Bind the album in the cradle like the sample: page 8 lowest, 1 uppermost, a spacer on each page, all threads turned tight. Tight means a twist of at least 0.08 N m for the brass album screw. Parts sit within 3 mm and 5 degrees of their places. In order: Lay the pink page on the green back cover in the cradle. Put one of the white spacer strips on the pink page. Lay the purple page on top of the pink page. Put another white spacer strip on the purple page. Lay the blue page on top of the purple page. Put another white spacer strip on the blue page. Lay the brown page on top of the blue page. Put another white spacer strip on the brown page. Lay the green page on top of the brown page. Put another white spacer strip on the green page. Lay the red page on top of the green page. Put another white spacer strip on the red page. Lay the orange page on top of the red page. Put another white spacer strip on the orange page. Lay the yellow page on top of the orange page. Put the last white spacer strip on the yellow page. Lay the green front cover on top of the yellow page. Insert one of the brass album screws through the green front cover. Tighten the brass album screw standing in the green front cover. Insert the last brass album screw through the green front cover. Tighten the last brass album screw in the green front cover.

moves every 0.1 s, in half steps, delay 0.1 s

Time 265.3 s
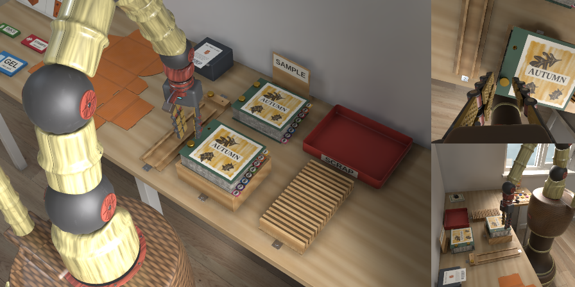C549 R460783507500600500594500467036e441626452

R514496585500466500500
R512496584500466500500
R512496581503466500500
R512496581503464500500
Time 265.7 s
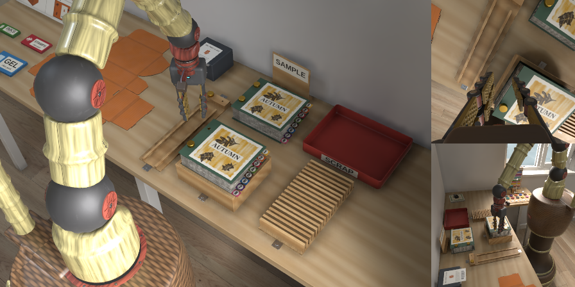C549 R463783526500600499600500492036e442632462

R513496583503464500500
R513496583500466500500
R512498581500468500500
R511504576503468500500
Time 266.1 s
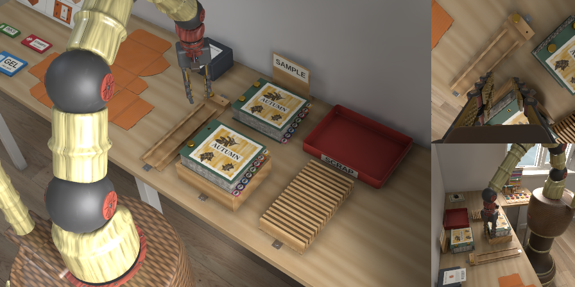C549 R466783545500600498598501518036e444640472

R509510569503466500500
R509518563503466500500
R509526557503466500500
R510538553503464500500
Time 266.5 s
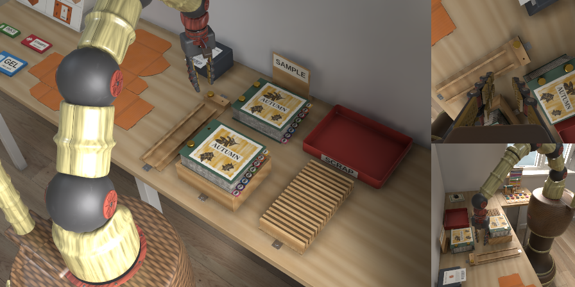C549 R468786561500600499590501543036e445650481

R508546549503464500500
R506550545503464500500
R506550542501466498500
R507550541501466498500
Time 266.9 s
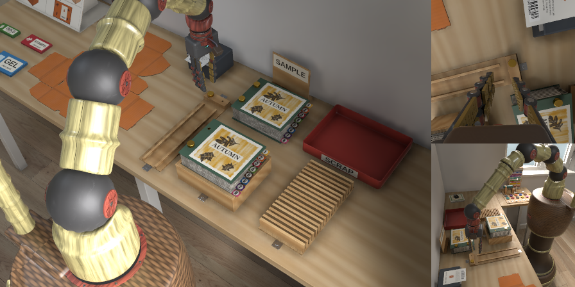C549 R469797572500600499575501566036e447664489

R507546538503468500500
R505528522503480500500
hold
hold
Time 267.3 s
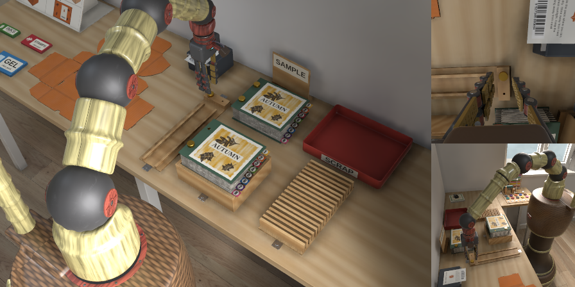C549 R471806579500600499562501579036e447677495

hold
hold
hold
R501498498
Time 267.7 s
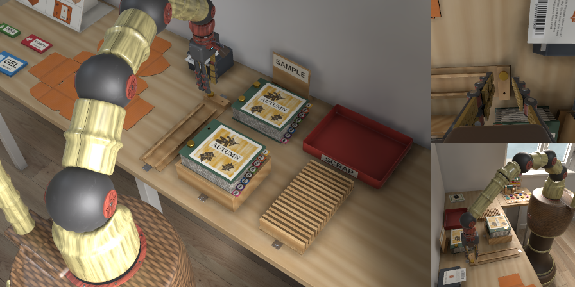C549 R471805579500600499562500578036e447677495

R501498498
hold
hold
hold
R500516497
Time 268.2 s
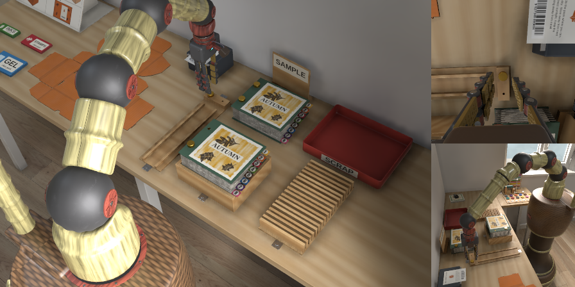C549 R471806579500600499562500578036e447677495

R500536497502500501500
R498542496
R500530497
R500514497
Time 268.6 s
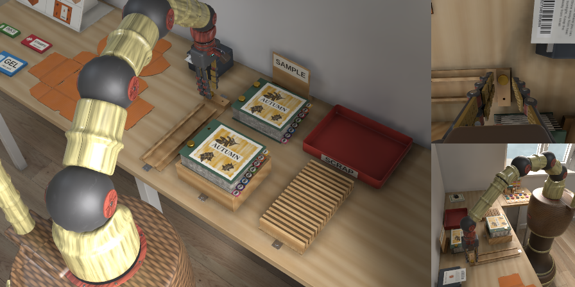C549 R471813579499600500562501578036e448682496

hold
hold
R500494497500500500476
hold
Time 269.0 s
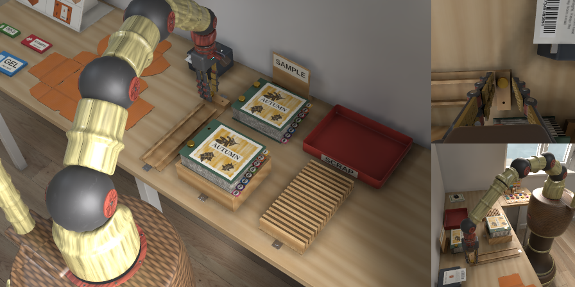C549 R471815579500600500562500578036e448684497

R500496497
hold
hold
hold
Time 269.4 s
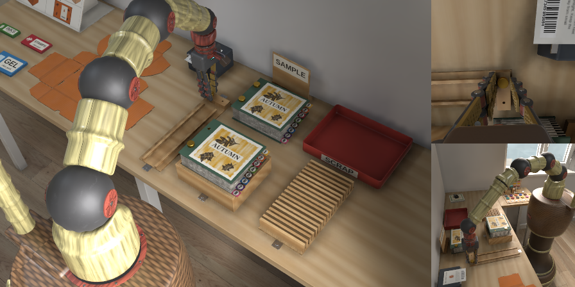C549 R471815579500600500562501578022e448684497

hold
hold
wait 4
R500494494
R500492494
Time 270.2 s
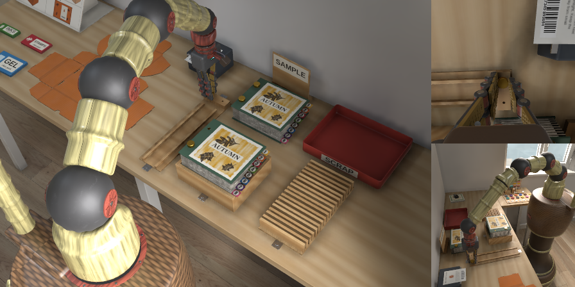C549 R471815579500600500562501578019e448684497

hold
hold
hold
R500482494
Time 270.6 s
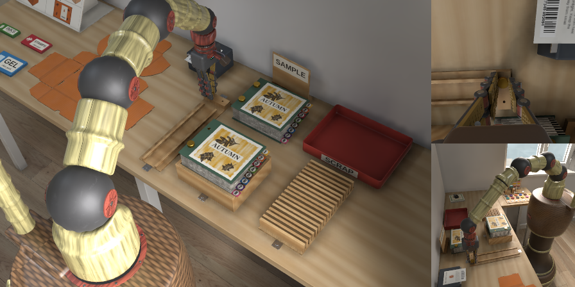C549 R471814579500600500562500578019e448683497

R500464494500496500500
R500448487500486500500
R502442483500474500500
R500440479500468500500
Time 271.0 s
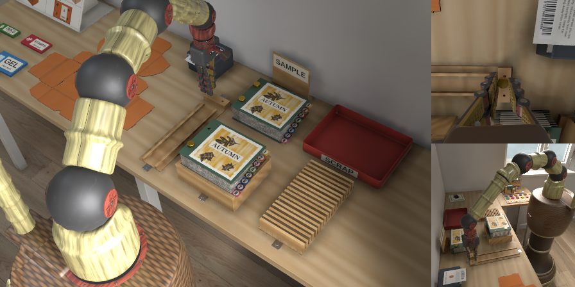C549 R470807578500600500556500583019e448678495

R500438479500466500500
R501440477500464500500
R501444474497464500500
R500448469497464500500
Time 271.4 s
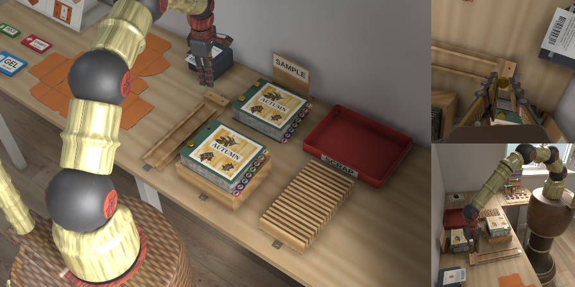C549 R470795573500600501532499595019e447666490

R499454465500464500500
R498462459500464500500
R499466455500464500500
R500474450500462500500
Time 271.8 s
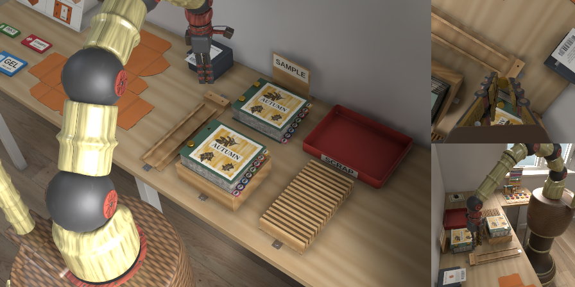C549 R470786566500600501505499600019e446656484

R500480448499462502500
R500488442497464500500
R499492436498464499500
R499494433500464500500
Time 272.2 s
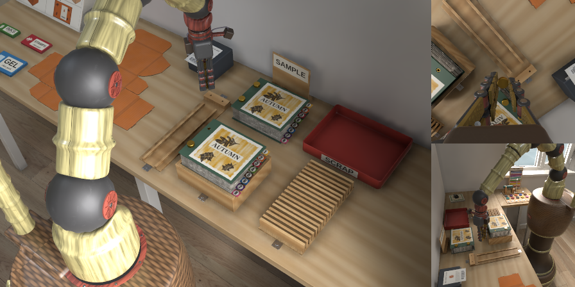C549 R470783554500600500477500597019e446647478

R499494433500464500500
R499494436500464500500
R499496436497464500500
R499496436497464500500
